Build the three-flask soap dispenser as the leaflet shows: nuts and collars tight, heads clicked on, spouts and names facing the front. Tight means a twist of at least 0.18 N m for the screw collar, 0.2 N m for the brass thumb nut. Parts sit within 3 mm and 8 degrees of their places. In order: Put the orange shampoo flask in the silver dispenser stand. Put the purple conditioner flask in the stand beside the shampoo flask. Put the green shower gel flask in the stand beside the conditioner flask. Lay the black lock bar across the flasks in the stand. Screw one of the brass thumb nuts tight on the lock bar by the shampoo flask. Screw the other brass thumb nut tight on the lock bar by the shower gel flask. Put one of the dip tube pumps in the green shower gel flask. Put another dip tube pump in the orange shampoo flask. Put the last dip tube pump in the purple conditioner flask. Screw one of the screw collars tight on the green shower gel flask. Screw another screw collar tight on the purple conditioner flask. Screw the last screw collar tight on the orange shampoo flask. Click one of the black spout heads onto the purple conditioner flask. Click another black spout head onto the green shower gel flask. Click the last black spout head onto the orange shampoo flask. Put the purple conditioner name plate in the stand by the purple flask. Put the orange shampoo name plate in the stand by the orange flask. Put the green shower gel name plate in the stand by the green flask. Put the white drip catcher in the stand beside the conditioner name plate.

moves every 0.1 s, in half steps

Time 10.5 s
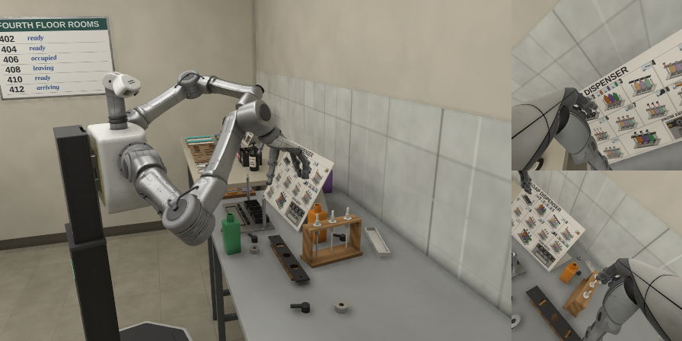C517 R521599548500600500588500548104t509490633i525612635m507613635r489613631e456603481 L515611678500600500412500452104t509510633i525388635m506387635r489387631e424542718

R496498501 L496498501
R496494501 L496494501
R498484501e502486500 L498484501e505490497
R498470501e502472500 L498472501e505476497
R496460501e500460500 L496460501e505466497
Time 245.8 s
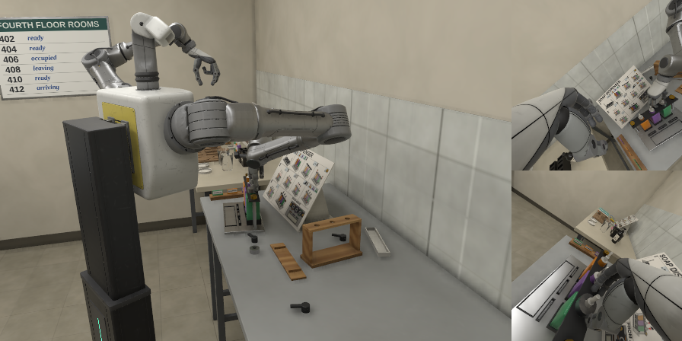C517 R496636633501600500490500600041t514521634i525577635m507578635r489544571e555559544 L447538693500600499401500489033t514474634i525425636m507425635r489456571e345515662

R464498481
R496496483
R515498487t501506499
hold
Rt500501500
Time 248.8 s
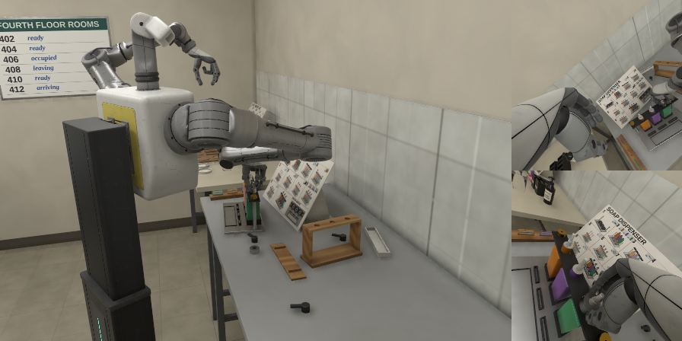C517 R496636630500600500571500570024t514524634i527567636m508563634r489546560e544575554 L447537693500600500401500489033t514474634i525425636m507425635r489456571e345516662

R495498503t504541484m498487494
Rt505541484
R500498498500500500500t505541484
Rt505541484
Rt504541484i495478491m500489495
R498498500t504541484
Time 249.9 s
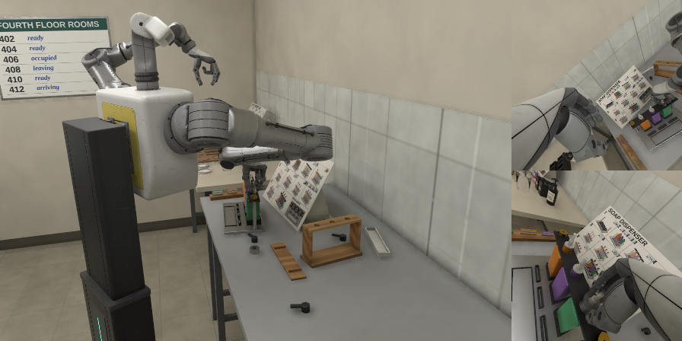C517 R496636629500600500569500572023t514526634i528568636m507561634r489546560e545575553 L447538693500600500401500489033t514474634i525425636m507425635r489456571e345516662

R500498498t504540484
Rt504540484
R499498498t504540484
Rt503533489i494481493m499492496
R496498501500506500500t501513497i497493498m500497499
R493498504501510502500t500499500i501500500m501500500
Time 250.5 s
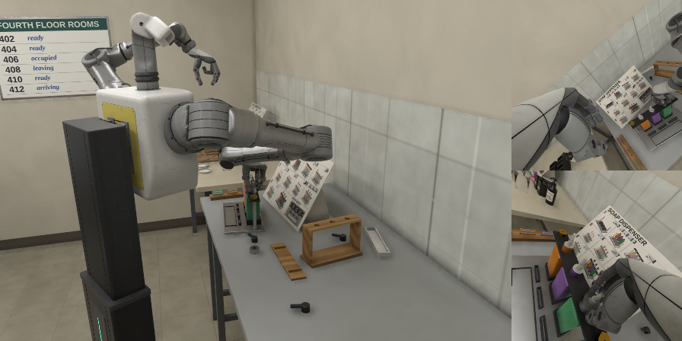C517 R496636630501600500570500572024t514525634i528568636m507562634r489546560e545575553 L447538693500600500401500489033t514474634i525425636m507425635r489456571e345516662

R495498505501508502500i501501500m500501500
Rt500501500
R493500502500502500500t500501500i500502500m500501500
R496498501t500500499i500503500m500503500
Rt500498499i499507500m500509500r500499503
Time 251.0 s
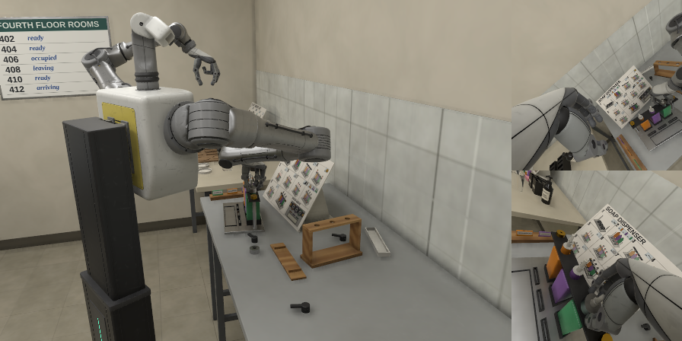C517 R495636630500600500572500569032t514520634i529571636m507565634r489546560e544576554 L447538693500600499401500489033t514474634i525425636m507425635r489456571e345516662

Rt500497499i498510499m500517500r500498506
Rt499496500i497509500m500519501r500497507
Rt500498501m500510501r500498507
Rt500501501m500501501r500499505
Rt500503500
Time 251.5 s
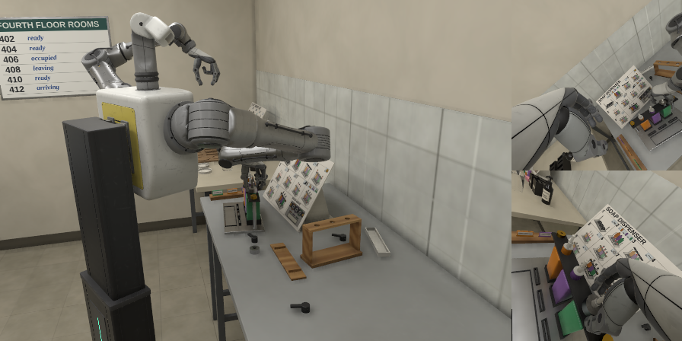C517 R495636631500600500572500569048t513517634i526581636m507583635r489543569e544576554 L447538693500600500401500489033t514474634i525425636m507425635r489456571e345516662

Rt501504500r500500502
hold
hold
R501476494500498500500t500499500i500502500m500502500
R504450491499496498500t499495500i500505500m500505500
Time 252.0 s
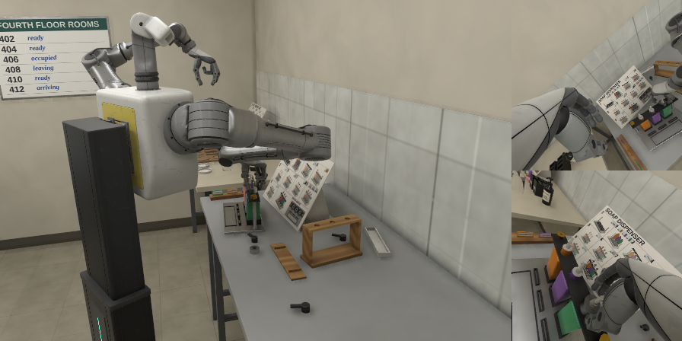C517 R495633630500600500572500570046t514520634i526582636m507582636r489543571e544575554 L447538693500600499401500489033t514474634i525425636m507425635r489456571e345516662

R515428491500494498500t499492500i500509500m500509500e520452495
R527418492500494500500t498490500i500510500m500510500e526442488
R541404494500490500500t498490500i500510500m500510500e535432474
R556396491500488500500e541424461
R568394490500486500500
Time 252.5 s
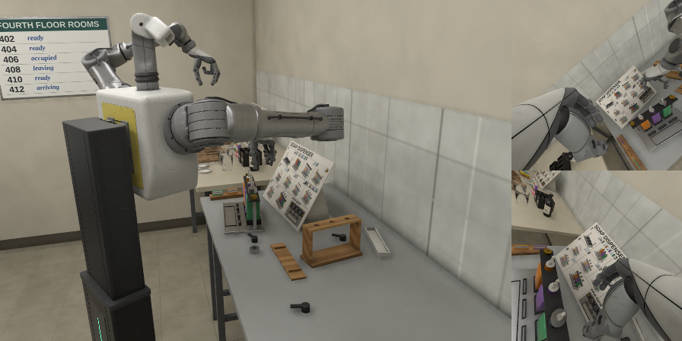C517 R504612629501600500566499575071t511507634i526594636m507594636r489543571e552559548 L447538693500600499401500489033t514474634i525425636m507425635r489456571e345516662

R577400488500484500500t500499500
R592420488500480500500
R607446485500476502500
R619470484500474502500
R626488484500472500500e528484410
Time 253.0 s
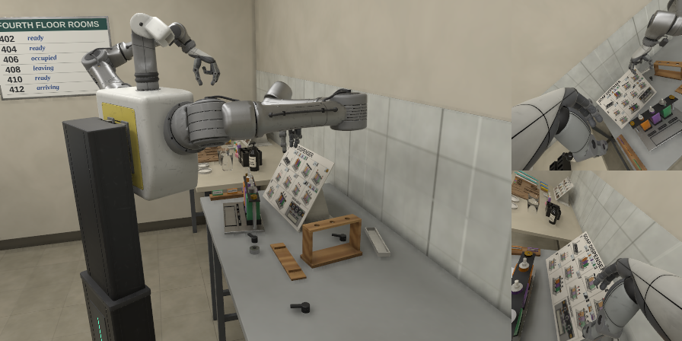C517 R530594627500600499550501586073t511506634i526595636m507595636r489543571e563546527 L447537693500600499401500489033t514474634i525425636m507425635r489456571e345516662

R626496482500472500500e520484420
R626498482502474500500
R626500484502474500500
R626506484502474500500
R617528484502474499500
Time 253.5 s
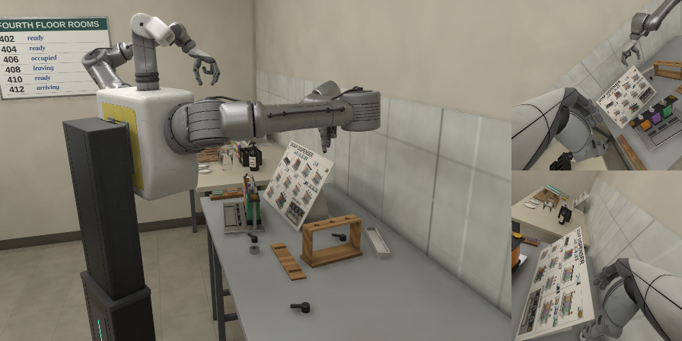C517 R567595623500600499524501597073t511506634i526595636m507595636r489543571e567543510 L447537693500600500401500489033t514474634i525425636m507425635r489456571e344516662

R605554485502478499500
R581584487500484500500
R556606491500488500500e497550512
R539620493500490498500
R532622494500492498500
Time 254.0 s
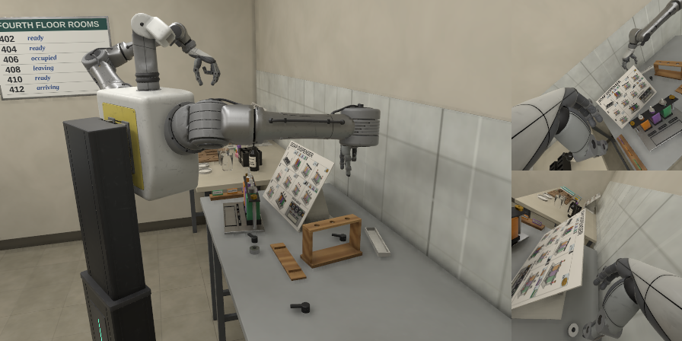C517 R584617621500600500511500599073t511506634i526595636m507595636r489543571e566554510 L447538693500600500401500489033t514474634i525425636m507425635r489456571e344516662

R531624493500494498500
R529624493500494498500
R529624493500494498500
R526616494500494498500e477564544
R522598495500494500500e474556545
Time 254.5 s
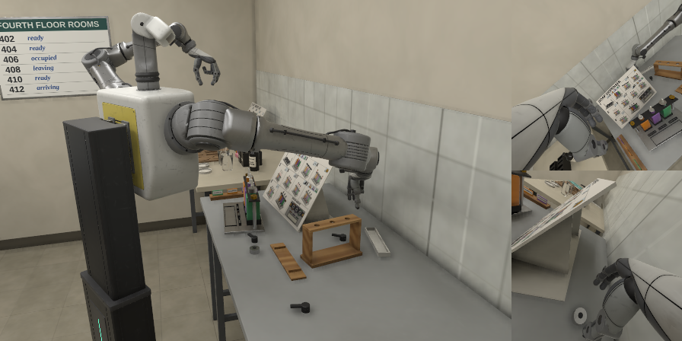C517 R594652620500600500504500600073t511506634i526595636m507595636r489543571e562572517 L447537693500600500401500489033t514474634i525425636m507425635r489456571e344516662

R516576496e476548539
R507552496500496498500e480536530
R503530497e486522523
R501512496
hold
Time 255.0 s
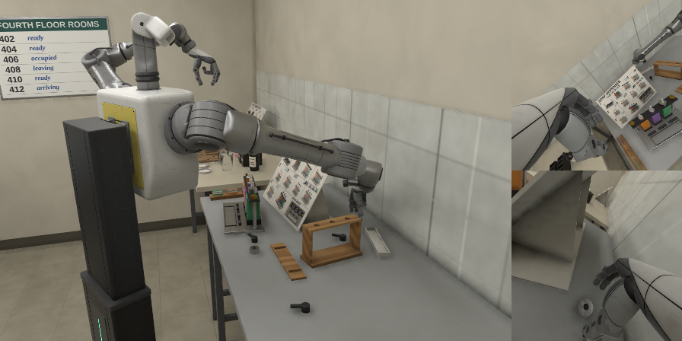C517 R596662620500600500502500600073t511506634i526595636m507595636r489543571e559579523 L447538693500600500401500489033t514474634i525425636m507425635r489456571e344515662

hold
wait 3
R498496500
hold
hold
hold
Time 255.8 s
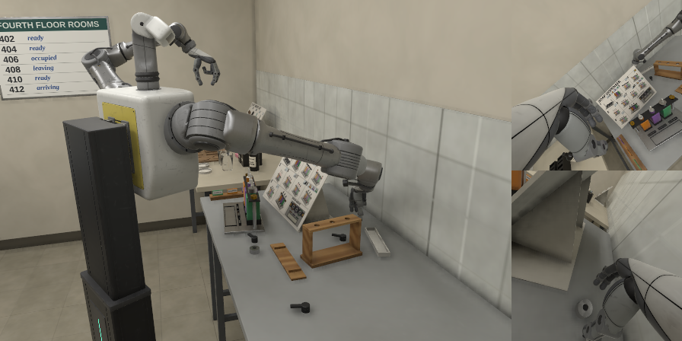C517 R596662620500600500502500600073t511506634i526595636m507595636r489543571e558579523 L447538693500600500401500489033t514474634i525425636m507425635r489456571e344515662

R499514496t500502500i500499500m500497500
R499530496502500500500t501503500i500497500m500495500
R497538497t501504500
R497536497i500497500m500495500
R497526497500500500500t501504500i500497500m500495500
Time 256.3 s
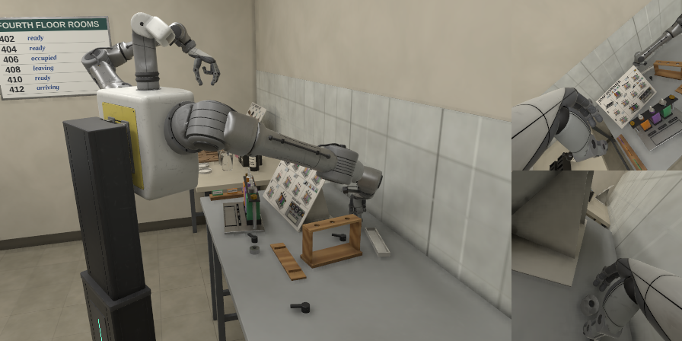C517 R596669620500600500502500600065t512510634i526592636m507590636r489543571e556584526 L447538693500600500401500489033t514474634i525425636m507425635r489456571e344515662

R499514496i500497500m500495500
R499506496t501504500i500497500m500495500
Rt501504500i500496500m500494500
Rt501504500i500496500m500494500
Rt501504500i500496500m500494500
